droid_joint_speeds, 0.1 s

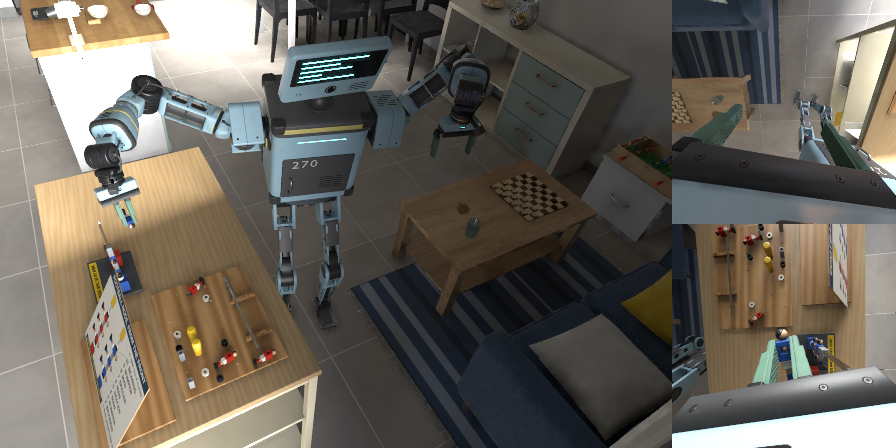R joints 60 121 -52 98 -54 68 -44, 293 -633 338, 34 15 -93, 40 -91 0, 17. L joints 14 132 25 105 137 -97 28, 334 367 513, 0 0 -100, 0 -100 0, 110. Torso joints 488. Base. Camera 1423 -359 1403, -67 23 -71, 25 97 8

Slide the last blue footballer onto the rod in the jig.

[-0.19, -0.08, 0.29, -0.80, 0.03, 0.36, -0.02, 1.00, 0.00, 0.00, 0.00, 0.00, 0.00, 0.00, 0.00, 0.00, 0.000, 0.000, 0.000, 0.00]
